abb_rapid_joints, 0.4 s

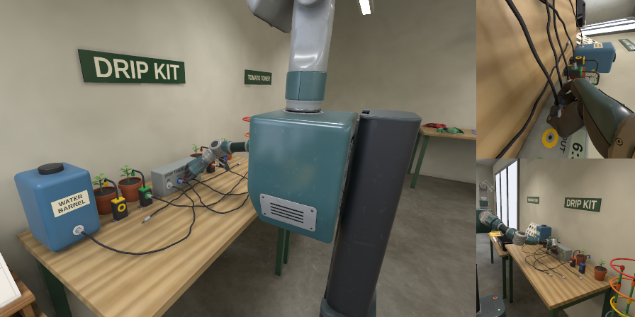R joints 56 51 -62 55 123 -53 -132, 673 -329 44, 67 3 -75, -9 100 -4, 0, tips 22 38 103, 20 57 105, 7 45 63, -10 43 56, -22 42 51. Torso joints 742. Base. Camera -75 457 513, 48 -82 -31, -86 -51 2
MoveAbsJ [56.1,51.1,-62.4,55.1,123.2,-53.2,-131.9], vmax, fine, tool0;
g_MoveTo 0.0;
Set_thumb [22.1,38.4,103.4];
Set_index [20.0,56.7,104.7];
Set_middle [6.7,44.7,63.1];
Set_ring [-10.0,42.7,56.4];
Set_little [-22.1,41.6,51.2];
Set_torso [741.9];
Set_base [0.0,0.0,0.0];

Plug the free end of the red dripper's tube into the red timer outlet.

MoveAbsJ [56.6,48.3,-60.0,49.2,126.1,-56.0,-134.5], vmax, fine, tool0;
Set_thumb [19.1,46.8,101.0];
Set_index [21.0,46.8,101.8];
Set_middle [6.7,44.7,63.0];
Set_ring [-10.1,42.6,56.9];
Set_little [-21.8,41.6,51.1];
Set_base [0.2,0.0,0.0];
